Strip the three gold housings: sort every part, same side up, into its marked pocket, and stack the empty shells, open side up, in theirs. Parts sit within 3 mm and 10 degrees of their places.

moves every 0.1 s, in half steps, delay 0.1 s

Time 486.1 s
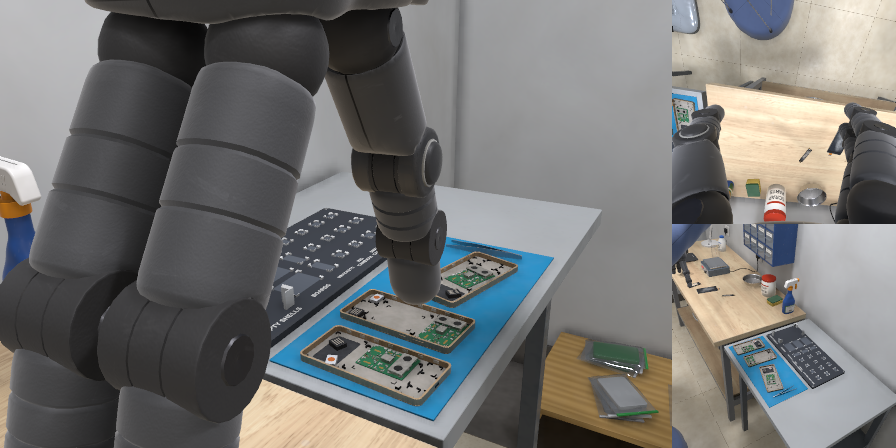C522 R498529290499600500454499411152t500408677i515590678m485590678e548416385

R501498497
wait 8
Rt500501500i500499500m500499500
Rt500509500i500491500m500491500
Rt500512500i500488500m500488500
Rt500511499i500489499m500489499
Rt500508499i500490499m500490499
Rt500507500i500489500m500489500
Rt500506500i500488500m500488500
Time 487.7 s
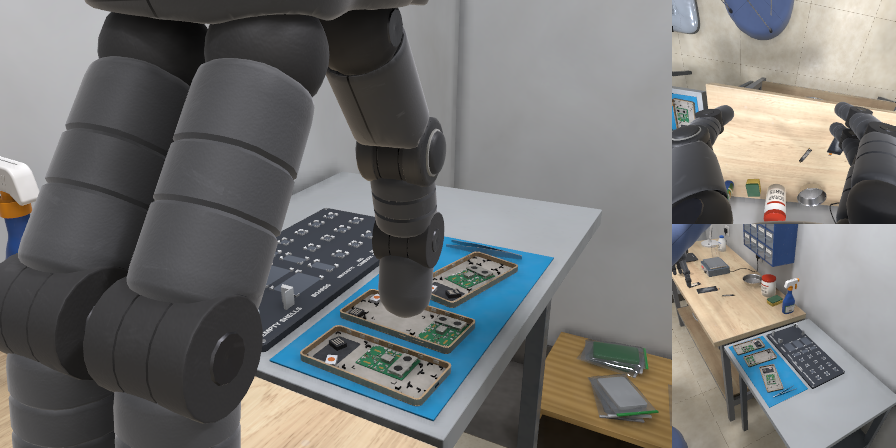C522 R498529290499600500454499411131t500422676i515575678m485575678e548416385

Rt500506500i500488500m500488500
Rt500507500i500488500m500488500
Rt500508500i500488500m500488500
Rt500508500i500488500m500488500
Rt500509500i500488498m500488498
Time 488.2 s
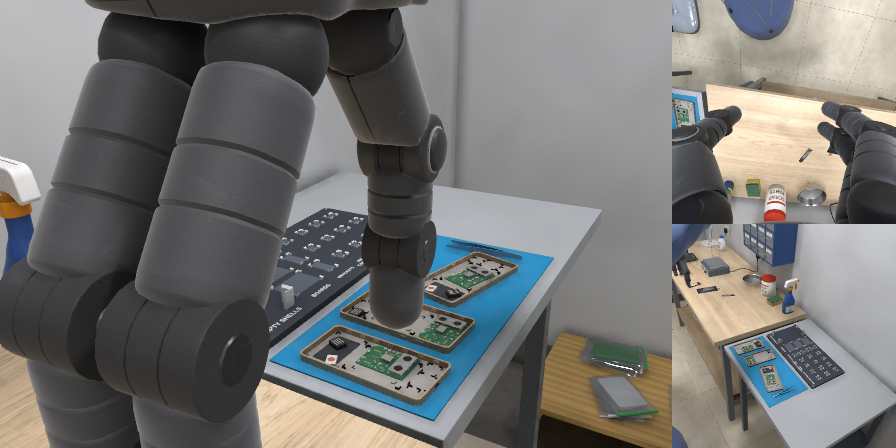C522 R498529290499600500454499411102t500433677i515557678m485557678e548416385

Rt500509500i500488493m500488493
Rt500510500i500488487m500488487
Rt500510500i500488485m500488485
Rt500510498i500489489m500489489
Rt500512490i500490494m500490494
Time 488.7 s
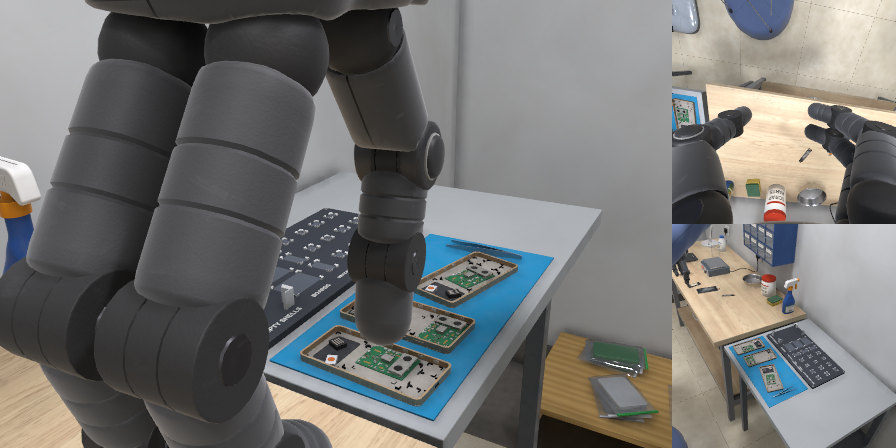C522 R498529290499600500454499411067t500447677i515537666m485537666e548416385

Rt500512485i500491498m500491498
Rt500511485i500487500m500487500
Rt500510491i500488500m500488500
Rt500508496i500489500m500489500
Rt500507499i500495500m500495500
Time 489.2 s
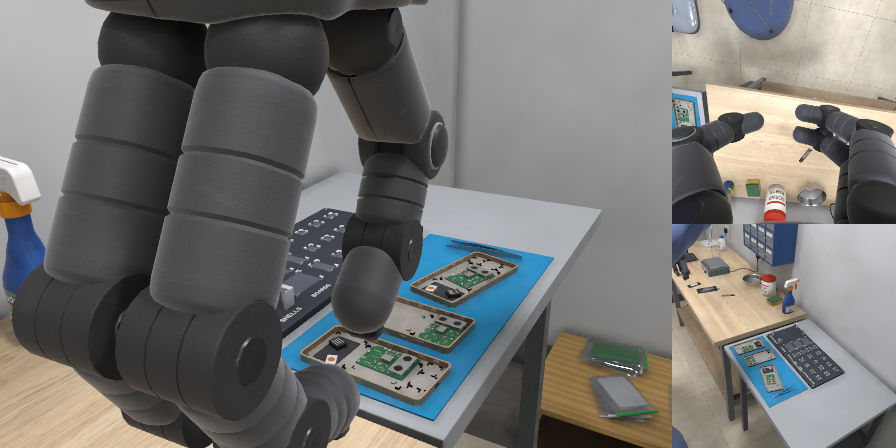C522 R498529290499600500454499411032t500465660i515520660m485520660e548416385

Rt500505500i500497500m500497500
Rt500506500
Rt500513500
Rt500503499i500498499m500498499
Rt500502499i500498499m500498499
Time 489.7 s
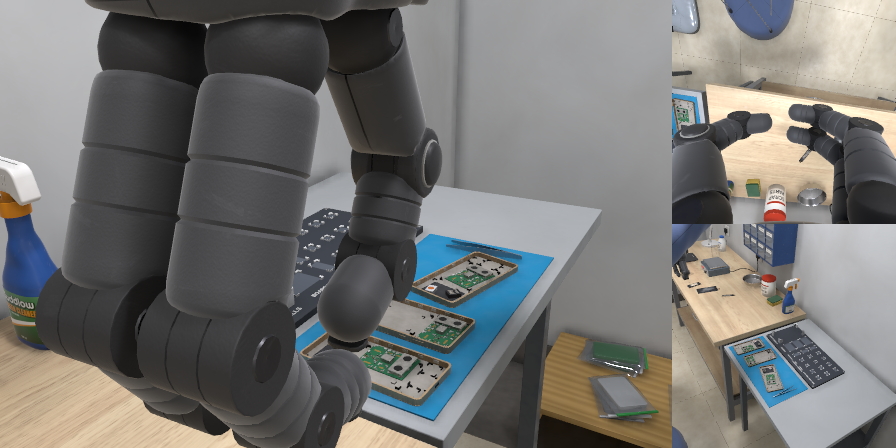C522 R498529290499600500454499411015t500477659i515514660m485514660e548416385

Rt500501500i500499500m500499500
Rt500503500i500499500m500499500
Rt500505500i500501500m500501500
Rt500502500i500500499m500500499
Rt500502499i500499499m500499499
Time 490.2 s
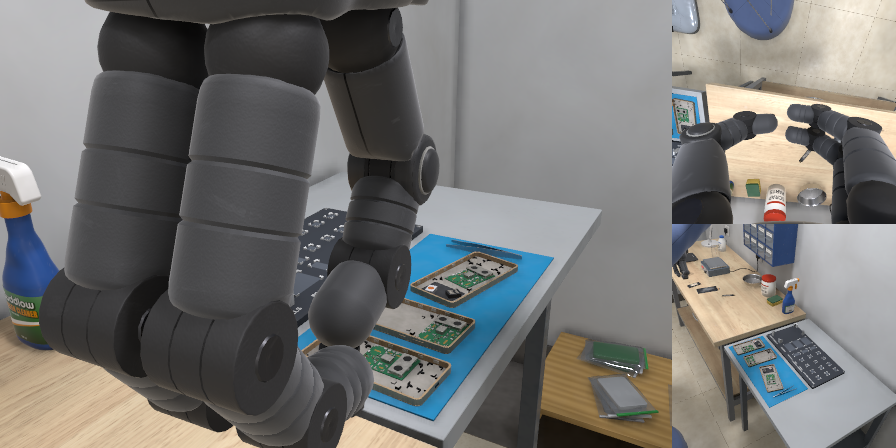C522 R498529290499600500454499411009t500481658i515513660m485513660e548416385

Rt500502501i500501501m500501501
Ri500501501m500501501
Rt500501501
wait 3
R502498495
hold
R502498495
hold
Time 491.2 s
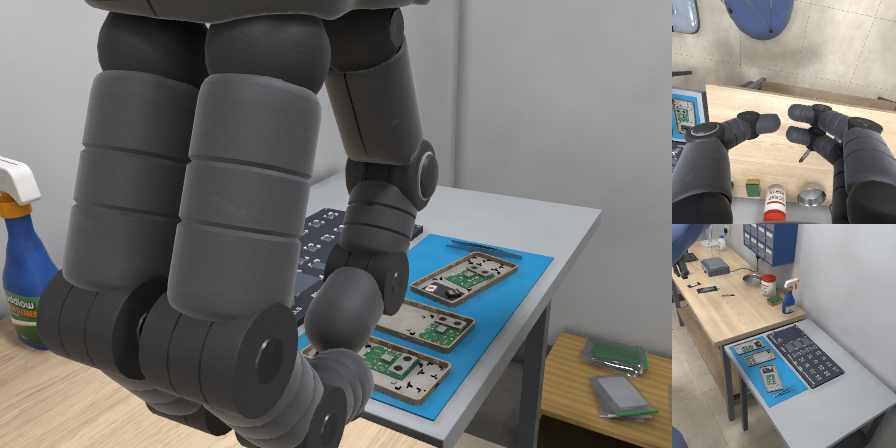C522 R498529290499600500454499411007t500484659i515514660m485514660e548416385

hold
B501500498
B507497489
R501498497 B517492472
B527488456
B534485444
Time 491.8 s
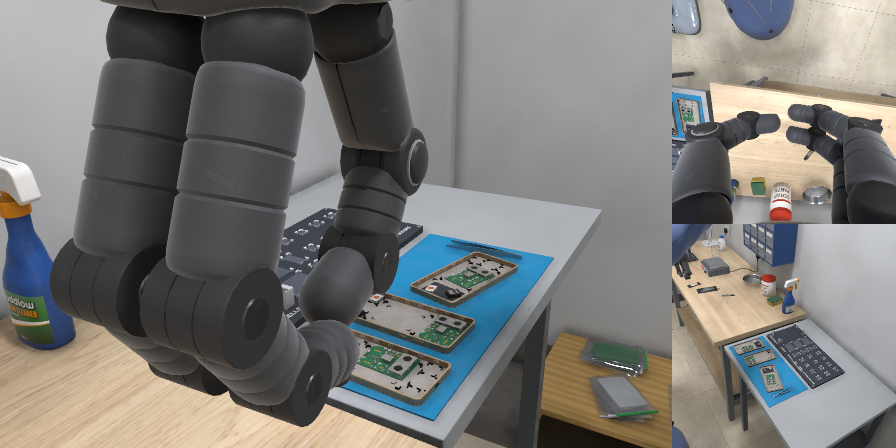C522 R497529297499600500451500413007t500484659i515514660m485514660e550416391

B538483439
B536484442
B530486451
B521490465
B510496483
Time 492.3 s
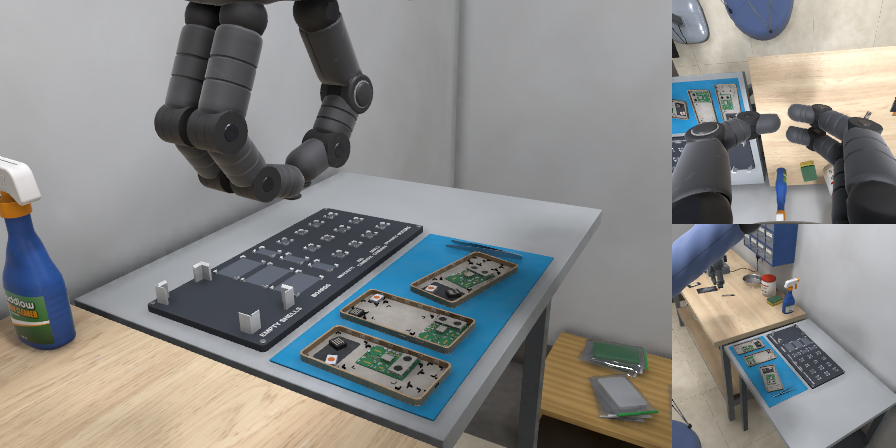C522 R492529346499600499434499425007t500484659i515514660m485514660e563416425

hold
hold
hold
hold
hold
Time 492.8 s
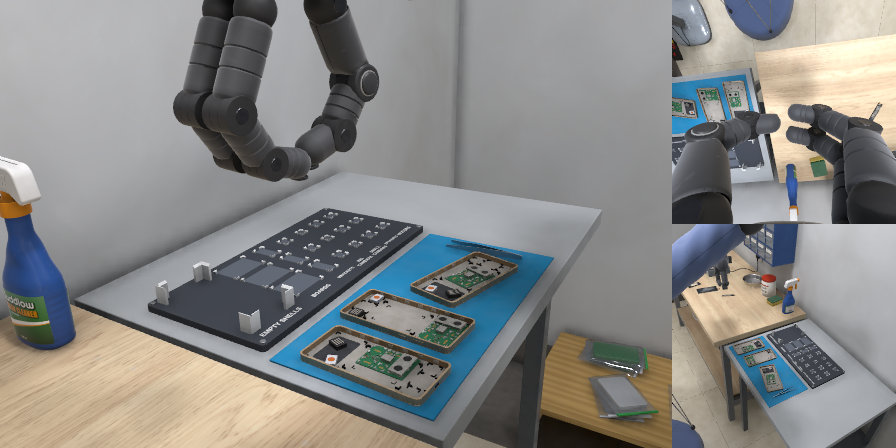C522 R492529350499600500432500427007t500484659i515514660m485514660e566416429

hold
hold
hold
hold
R504502509500498500500
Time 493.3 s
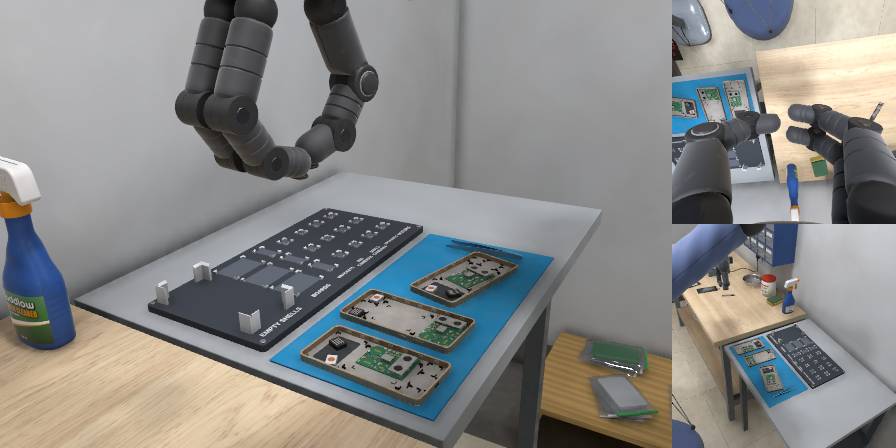C522 R492529351499600500432499427007t500484659i515514660m485514660e566416429

R510508522500496500500
R520518541500492500500
R529526559500488500500
R536530574500482500500e544512559
R538532584500478500500e549512561
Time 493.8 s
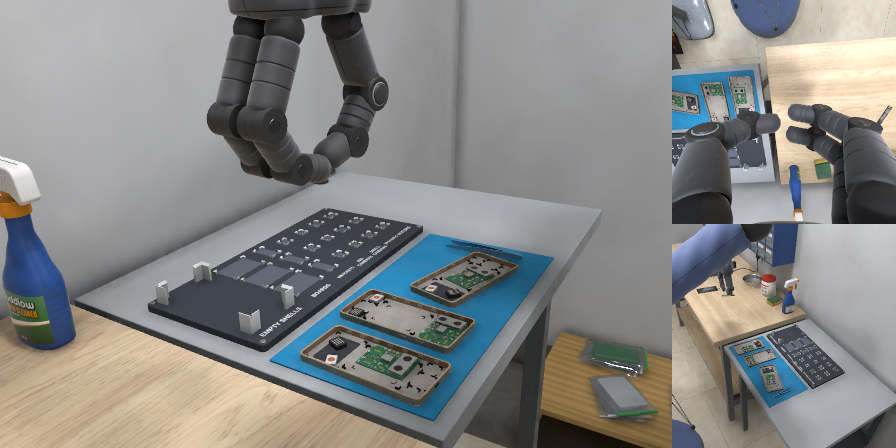C522 R496533360499600500436499423007t500484659i515514660m485514660e570418437

R539534585500474500500e552516561
R538536584500472500500e551518560
R538536584502472499500e551518555
R540534583502470499500e552518553
R538534584502468499500e554518552
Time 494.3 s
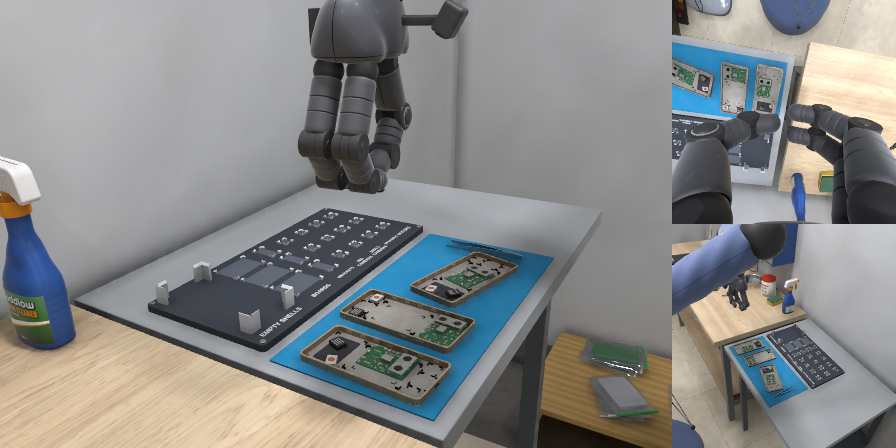C522 R507543384499600499457499410007t500484659i515514660m485514660e585422453

R539534585500468500500e558518550
R538536584500468500500
R539536585502468499500
R537538582502468499500
R537540580502470499500e551522537
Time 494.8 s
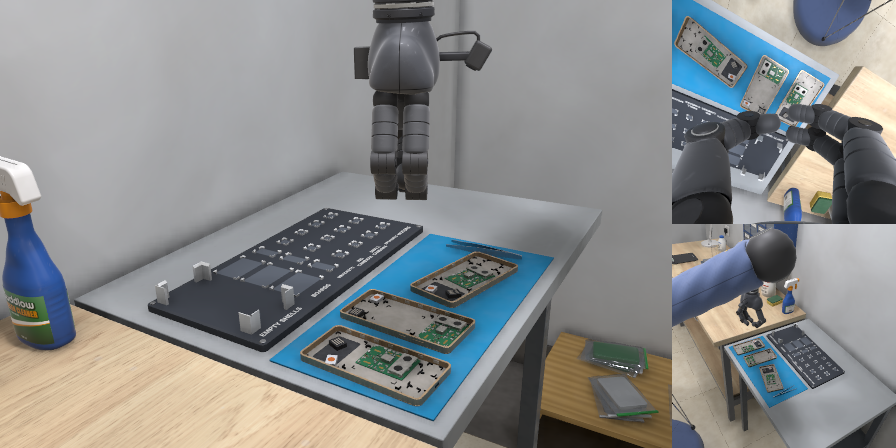C522 R517553408500600499486499401007t500484659i515514660m485514660e601427466

R537546576502470499500e548524535
R534552575501472502500e546530535
R533558573501474502500
R531560569502476499500
R529562559502480499500
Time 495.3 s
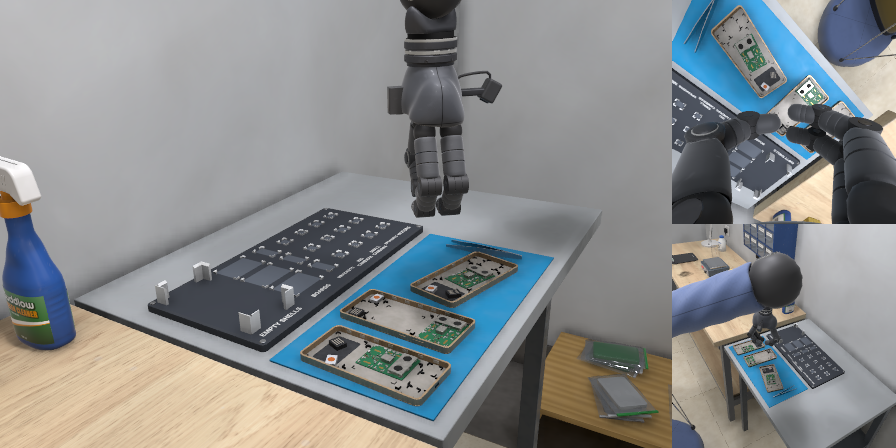C522 R527567430499600499513499401007t500484659i515514660m485514660e614434476

R524556550503486501500
R517538534503492501500e517524516
R511522519500494500500e511512508
R504508505e504508505
hold
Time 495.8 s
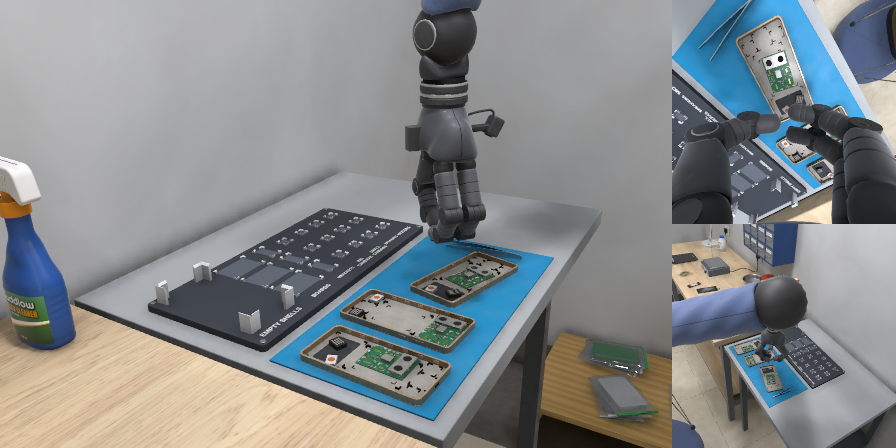C522 R533580442500600499526499403007t500484659i515514660m485514660e620442481

hold
R499498498
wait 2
R501496497
R499496498
R499496498
hold
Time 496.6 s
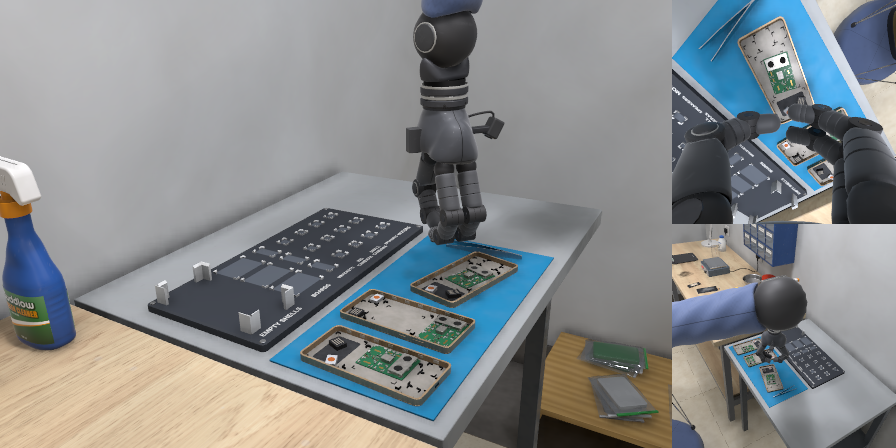C522 R533581443500600500526500403007t500484659i515514660m485514660e620442481

hold
R505502502502516499500
R512506506502534499500
R514510506500552500500
R515510508500564500500e520522515
R516510510502570499500
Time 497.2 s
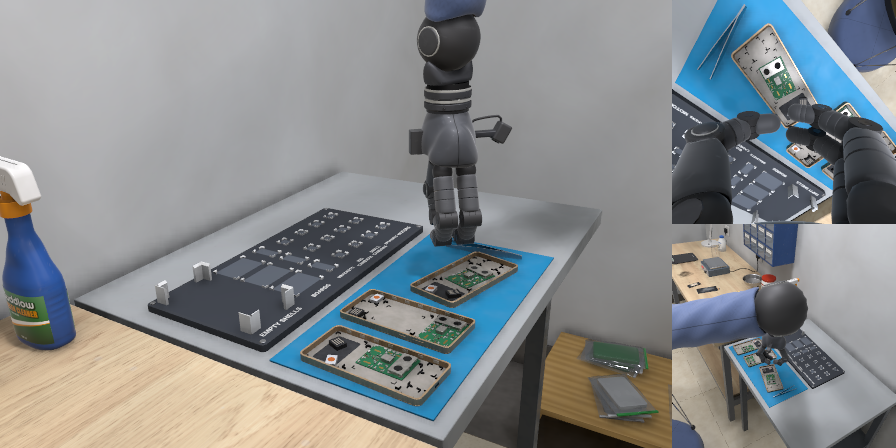C522 R534582444500600500503500400007t500484659i515514660m485514660e622445483

R514508506502570499500
R514510506502570499500e521528516
R512508507500570500500e520522513
R512508506500572500500e516520510
R512508506502572499500
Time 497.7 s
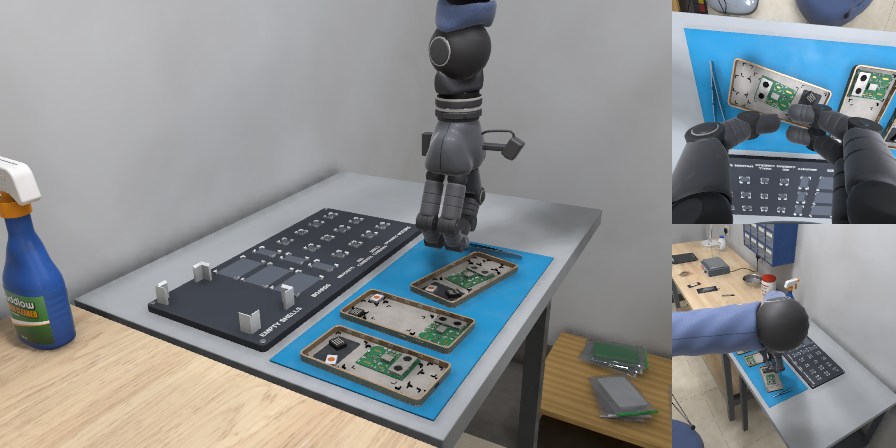C522 R538585447500600500441500419007t500484659i515514660m485514660e627450486

R512508507502570499500
R512506507502572499500
R512506506502572499500e516522510
R513508505502570499500e519522511
R512508507500570500500e520522510
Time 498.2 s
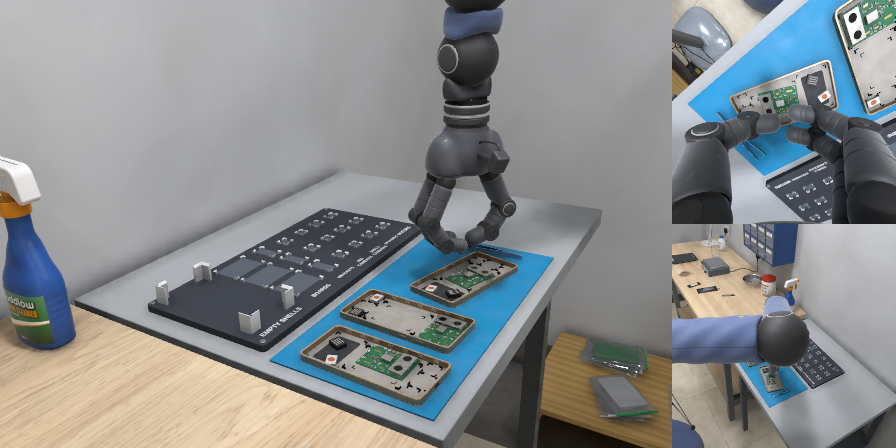C522 R542588450500600500403500474007t500484659i515514660m485514660e631456489

R512508507500570500500e520522510
R515510508502572499500e520524510
R515512508502570499500e523526511
R515510508502556499500e520520508
R512506507502540499500e517516507
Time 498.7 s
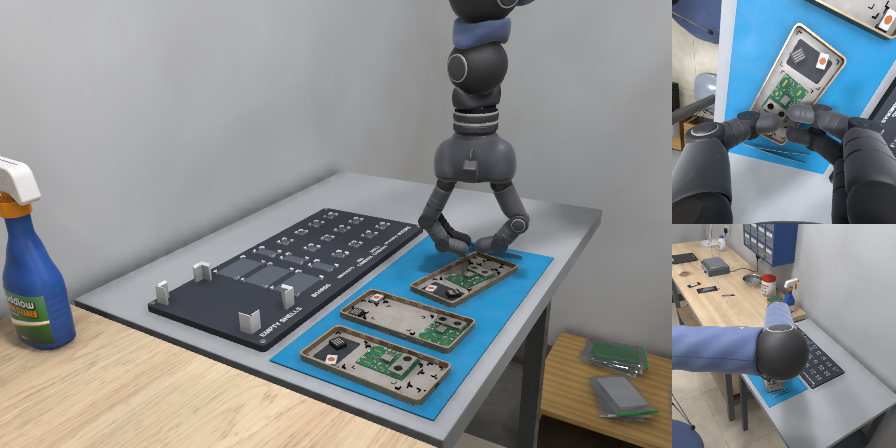C522 R545592453500600500408500539007t500484659i515514660m485514660e636462491

R508504503500522500500e513512505
hold
hold
hold
R495500489
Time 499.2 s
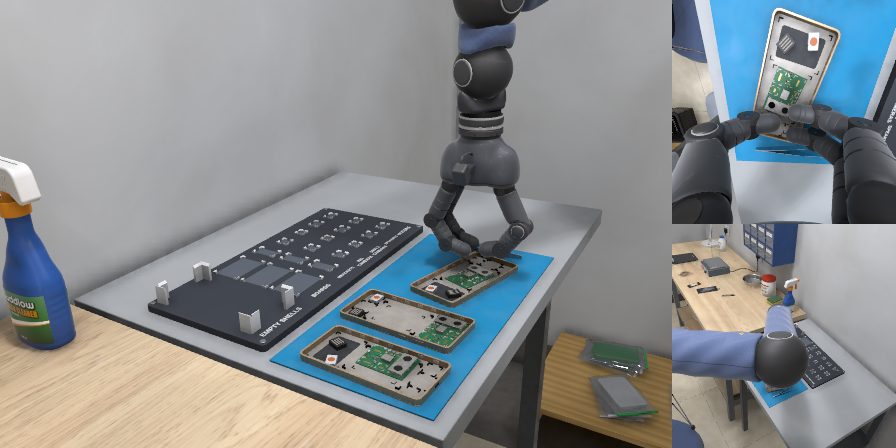C522 R547593454500600500417500556007t500484659i515514660m485514660e638463492

R489504481
R482510471
R479512466
R481512469
R488510479
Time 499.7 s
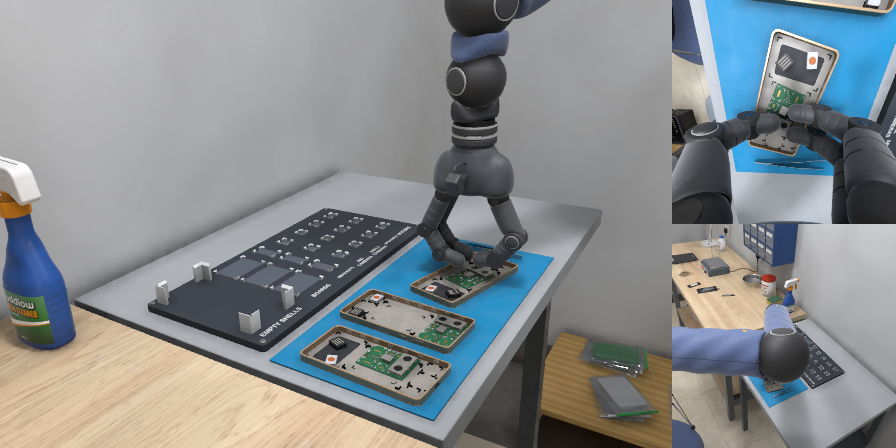C522 R544595449500600500417501556007t500484659i515514660m485514660e632465491

R495510489
R500510496
R501506497
hold
hold
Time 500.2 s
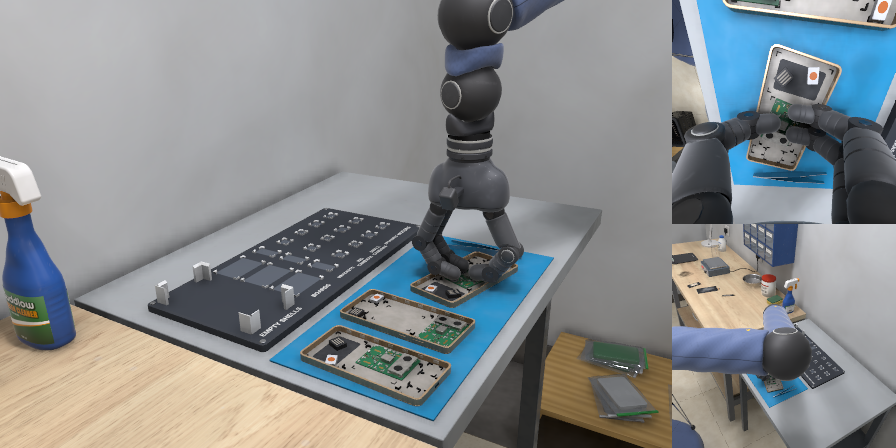C522 R542599447500600500417501556007t500484659i515514660m485514660e629467491

Rt500505500i500495500m500495500
hold
Rt500505500i500495500m500495500
Rt500501499i500500499m500499499
R499498498t500502497i500500499m500497498
hold
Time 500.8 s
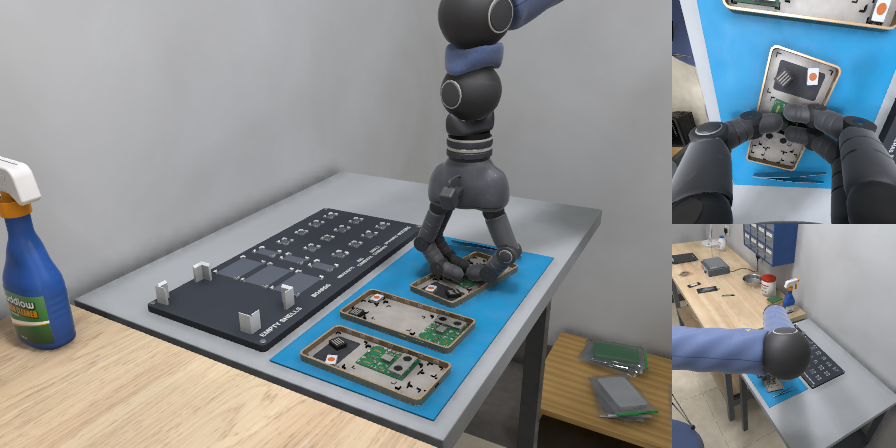C522 R542598446500600500417500556001t500487660i515509660m485512661e629467491

Rt500503498i500499500
hold
hold
R501494497e499494498
R499488498
R496472497500494500500
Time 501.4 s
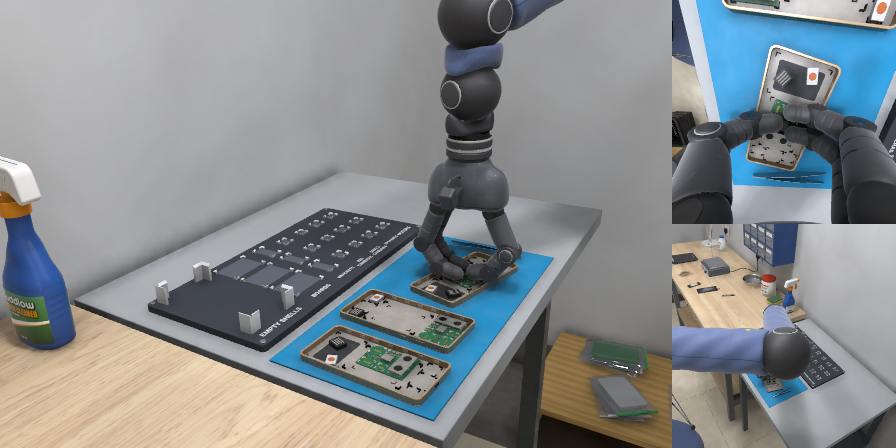C522 R542598447500600500417501556001t500487659i515509659m485512661e629467491

R494460496500482500500
R483448497500458500500
R472446498500438500500e485462487
R460460500500428500500e470464484
R453482499500426500500e461476483
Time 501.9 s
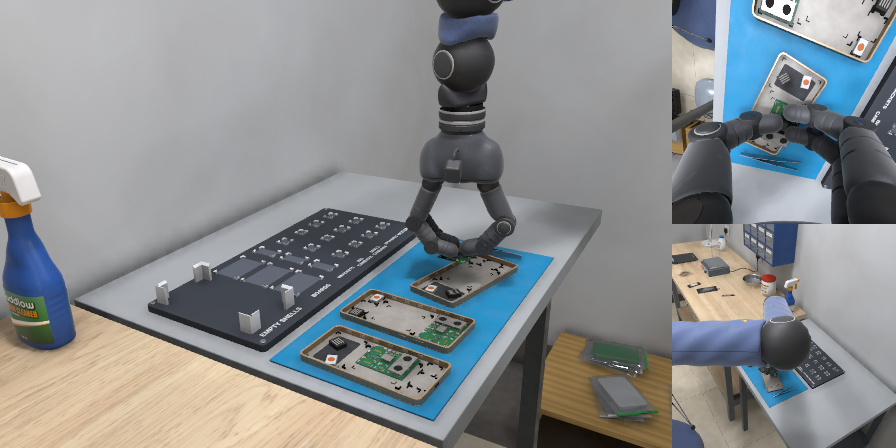C522 R538588447500600500405500530001t500487659i515509659m485512661e628459489

R450494498500426500500e456486483
R451496499501426502500e459490484
R455496499501426502500e462490485
R459496498500426500500e461488483
R459496498500426500500e460486482
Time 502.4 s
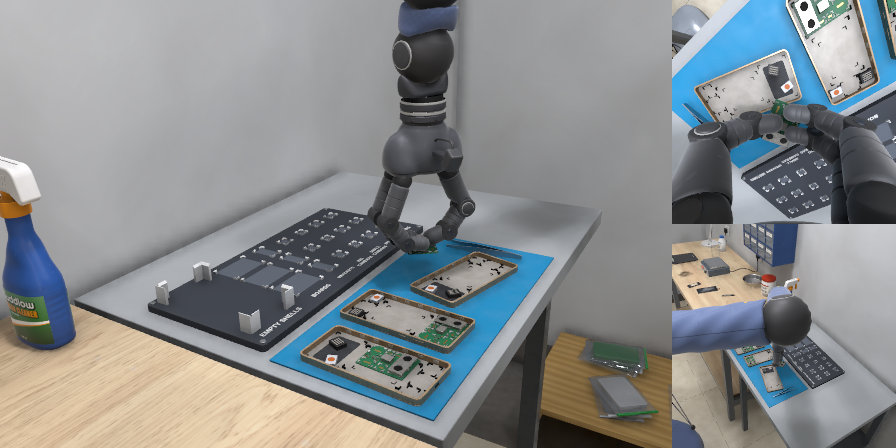C522 R526586447500600500408500462001t500487659i515509659m485512661e616453484

R459498498498426501500e463488483
R459498498499426503500e464488482
R457498499501424502500e464488480
R461496497501424502500e460488477
R460496500500426500500e463486478
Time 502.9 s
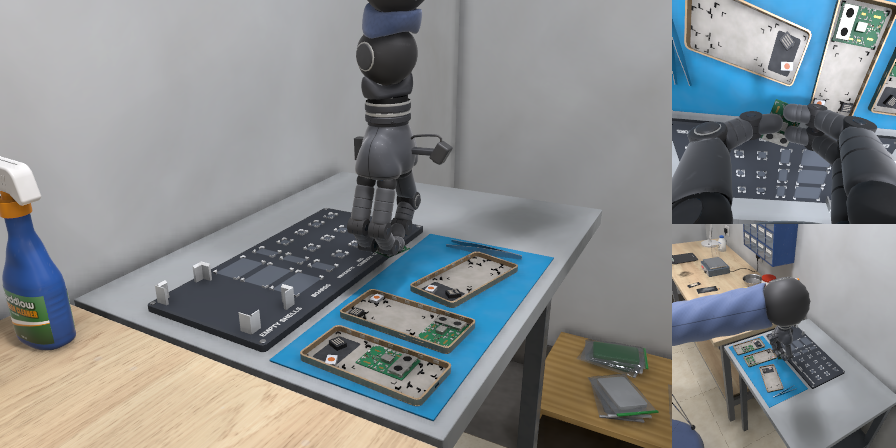C522 R514586447500600500455500411001t500487659i515509659m485512661e605449479

R460496500500426500500e465498483
R459498498501426502500m500496498e472520493
R459498498499426503500e471514490
R459498498498426501500e463496478
R454496498501426502500e460498477
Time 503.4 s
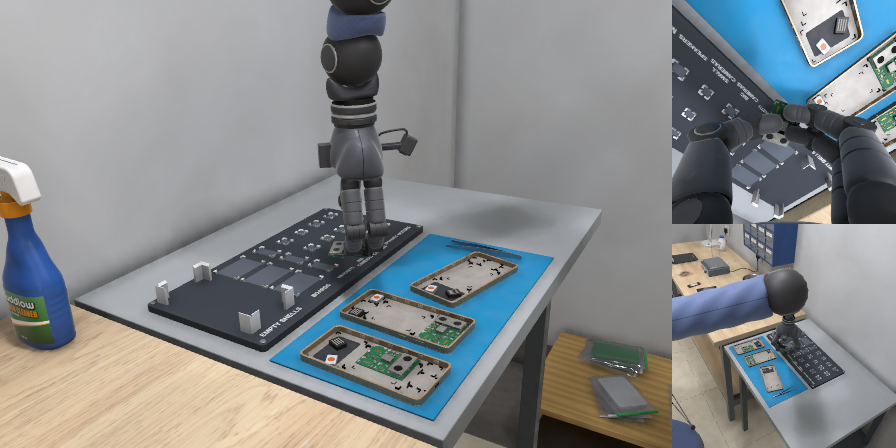C522 R503586448500600500523500403001t500487659i515509659m485512661e596448474

R453496499501426502500e464518486
R453498499501426502500
R451504499501426502500
R450516498501428502500e455528482
R454528498500432500500e455540484
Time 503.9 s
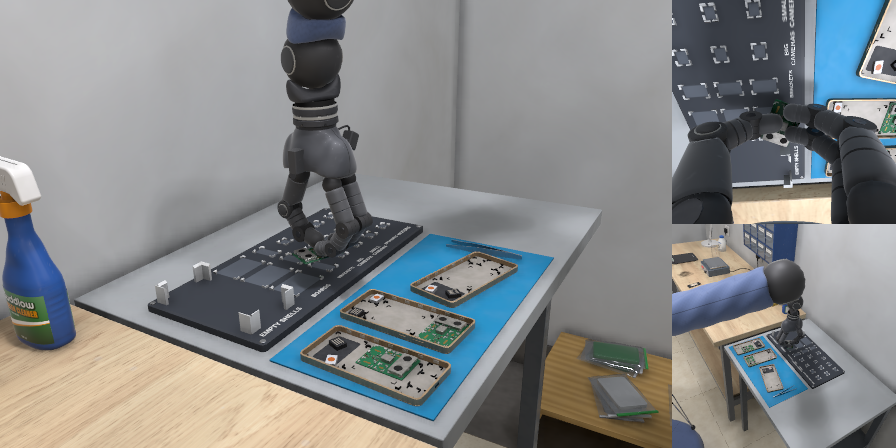C522 R490586448500600500580500440001t500487659i515509659m485512661e585448468

R470532499500448500500e465534488
R484524499501468502500e481530498
R496512497501486502500e494526505
R501500497501496502500
hold
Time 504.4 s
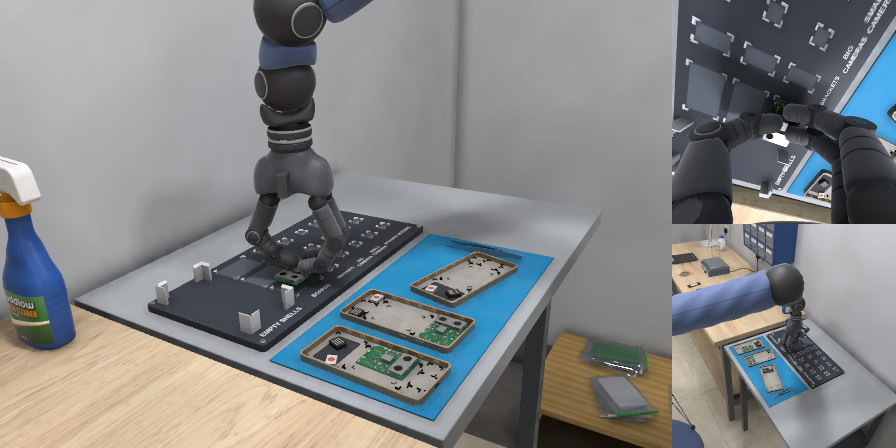C522 R483593448500600500597500477001t500487659i515509659m485512661e578455466

hold
R498508496
R497516495500500500500
R499518494
R500512496t500502499
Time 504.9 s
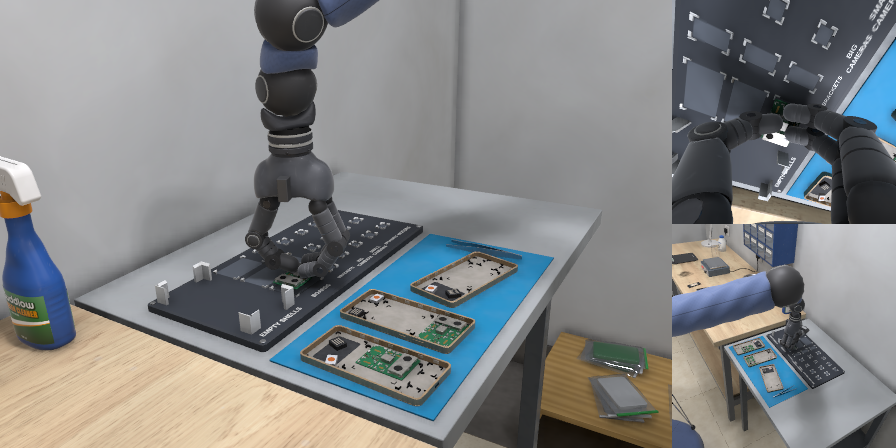C522 R482595448500600500598500478001t500487659i515509659m485512661e578456466

R501504497t500501500m500499499
Rt500499500i500501500m500501500
Rt500498500i500503500m500503500
Rt500497500
Rt500498500i500504501m500501500
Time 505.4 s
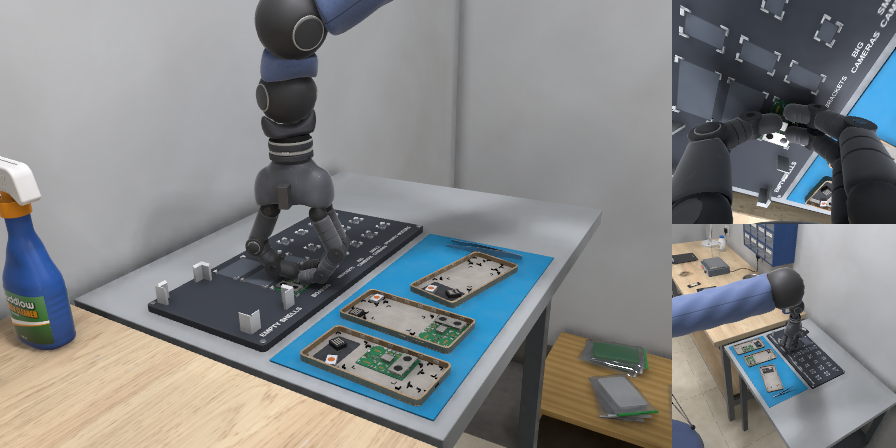C522 R482597448500600500597500478002t500486659i515509659m485513661e577458466

hold
hold
R500486496t500497499i500505500m500503499
R498472492500502500500t500488500i500513500m500512499
R491456482500510500500t500487501i500514500m500513500
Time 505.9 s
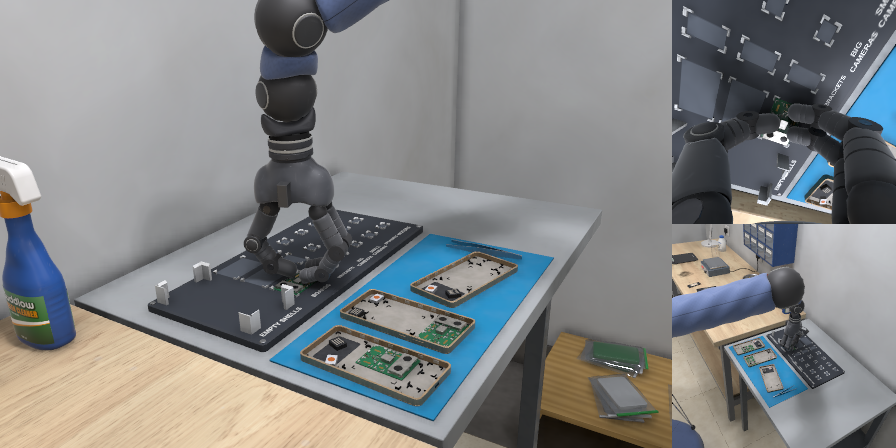C522 R482596447500600500597500478010t500483659i515515660m485515660e578457466

R484448468500520500500i500510500
R473468449500526500500t500496500
R469494441501526497500
R476514454501518497500t500500499e462520476
R489518477500510500500
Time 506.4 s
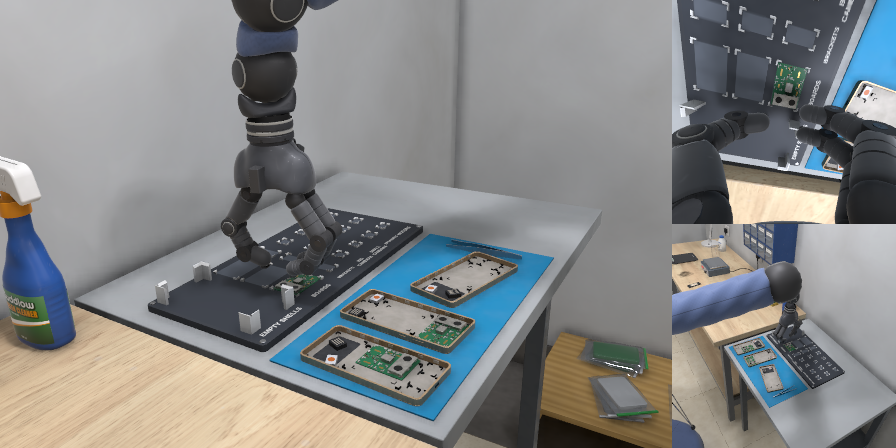C522 R476589437500600500591500459034t500471659i515527660m485527660e574455462

R499512489
hold
hold
hold
hold
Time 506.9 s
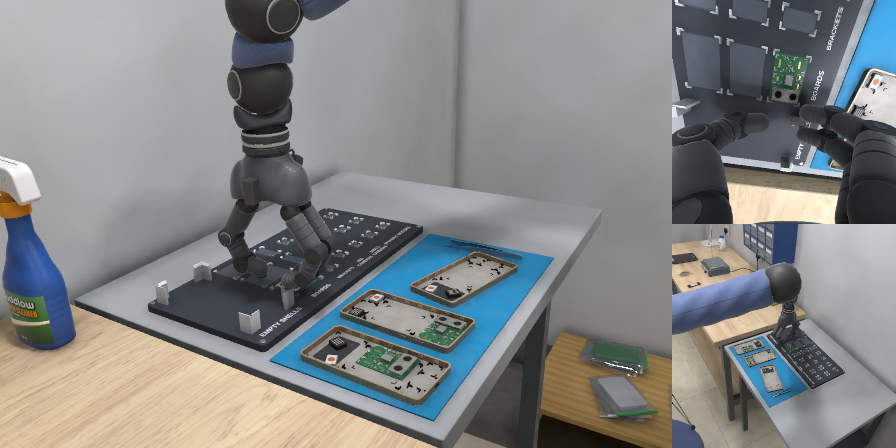C522 R476591435500600499590500457034t500471659i515527660m485527660e572457461

R503500505
R507504514
R514508524
R519512531500498500500
R518516527
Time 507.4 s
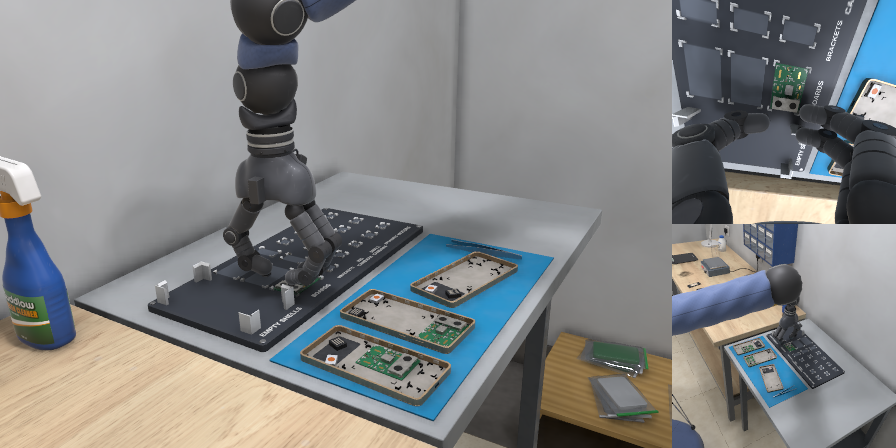C522 R478592439500600499590500457033t500471659i515527660m485526659e573458463

R510514515
R503510505
R502508499
R501504497
R501500497
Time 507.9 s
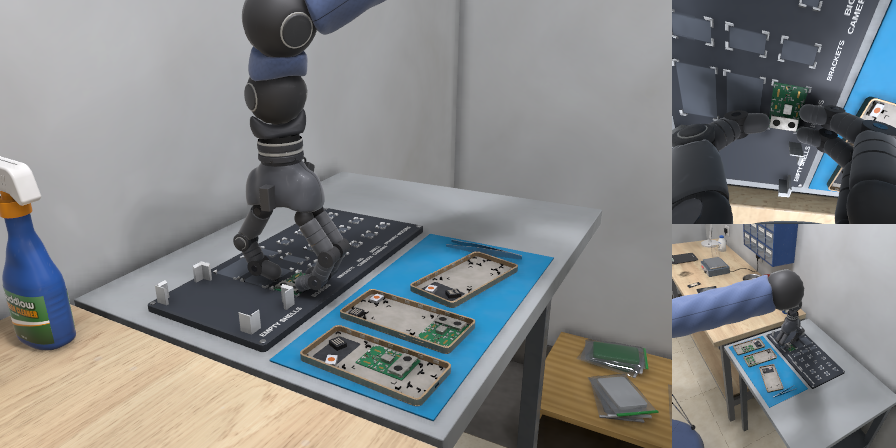C522 R480596443500600499591500458033t500471659i515527660m485527660e575460465

Rt500505500i500496500m500496500
Ri500495500m500495500
Ri500495500m500495500
Rt500503500i500495500m500495500
Ri500495500m500495500
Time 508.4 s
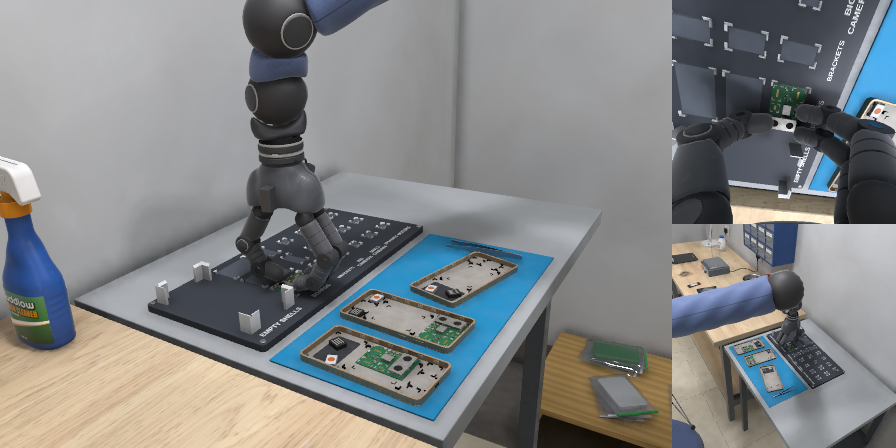C522 R480597443500600499591500458024t500476659i515522660m485523660e575460465

Rt500503500i500495500m500500499
Rt500503500i500495500m500500499
Rt500504500i500495500
Rt500504500i500495500
Rt500504500i500495500
